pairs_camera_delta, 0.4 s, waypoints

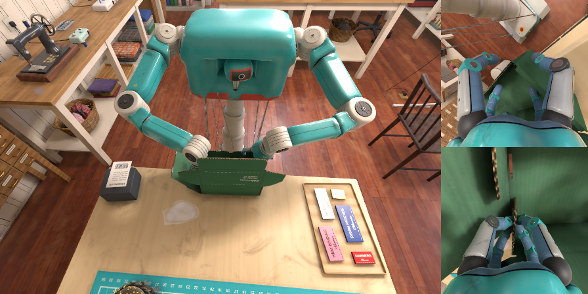R -69 130 811, 2 58 82, 64 62 -45, 0, tips 0 -7 122, 7 0 123, 0 6 121, -9 0 122. L 139 37 839, -21 28 94, 96 25 14, 72, tips 0 45 124, 41 0 123, 0 -41 123, -48 0 124. Base. Camera 1683, -2 -58 -81

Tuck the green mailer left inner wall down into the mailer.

R: position x=+1 y=+5 z=+12 rotation rx=+1.5 ry=-0.3 rz=-0.4 thumb thumb_x=+0 thumb_y=+27 thumb_z=-23 index index_x=-39 index_y=+0 index_z=-42 middle middle_x=+0 middle_y=-36 middle_z=-38 ring ring_x=+39 ring_y=+0 ring_z=-39 | L: position x=-1 y=+6 z=+4 rotation rx=-13.4 ry=+7.2 rz=-7.4 grip=-2 thumb thumb_x=+0 thumb_y=-3 thumb_z=-1 index index_x=+1 index_y=+0 index_z=+0 middle middle_x=+0 middle_y=-1 middle_z=+0 ring ring_x=-4 ring_y=+0 ring_z=-1 | base forward=+0 left=+0 turn_left=+0.0
